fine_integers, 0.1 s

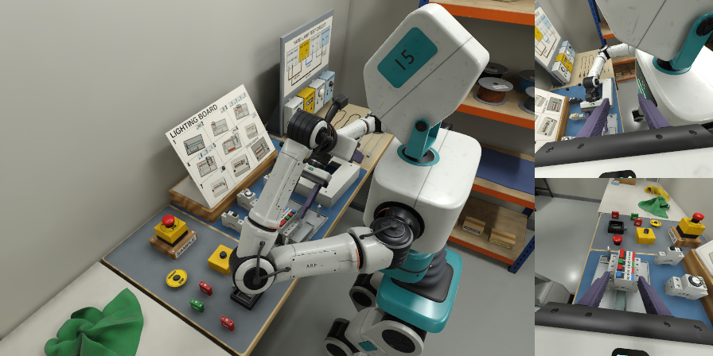R 391 61 75, 8 76 -65, 100 -10 0, 66. L 226 94 400, -7 -75 -65, -100 10 0, 66. Base. Camera -5 799 926, 43 -63 -65, -84 -54 -2
39105,6103,7523,-18010,-16312,-8378,6609,22613,9400,39991,16180,-17775,7362,6605,0,0,0

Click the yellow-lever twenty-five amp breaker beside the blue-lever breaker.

39017,5688,8423,-18013,-16319,-8372,6609,22615,9409,39963,16191,-17778,7368,6605,1,-3,-1
